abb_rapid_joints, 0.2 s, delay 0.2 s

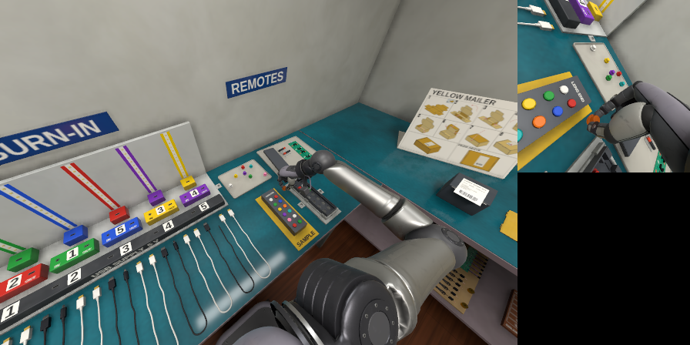R joints 128 114 54 118 -97 -60 -10, 390 -372 73, 1 0 -100, 96 28 1, 2, tips 12 28 105, 13 49 106, 6 37 58, -8 35 51. Torso joints 719. Base. Head -36 47. Camera 114 -50 591, 55 -40 -73, -59 -81 0
MoveAbsJ [128.1,113.9,54.2,118.2,-97.1,-59.6,-9.5], vmax, fine, tool0;
g_MoveTo 2.5;
Set_thumb [12.5,27.8,104.6];
Set_index [13.4,48.7,105.6];
Set_middle [5.6,37.1,58.1];
Set_ring [-8.3,34.6,51.4];
Set_torso [718.6];
Set_base [0.0,0.0,0.0];
Set_head [-36.1,46.8];

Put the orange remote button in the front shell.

MoveAbsJ [125.1,126.8,63.2,112.2,-90.4,-67.1,-29.7], vmax, fine, tool0;
g_MoveTo 0.0;
Set_thumb [12.6,33.7,102.7];
Set_index [14.2,43.4,103.9];
Set_middle [5.5,37.0,57.9];
Set_ring [-8.2,34.7,51.4];
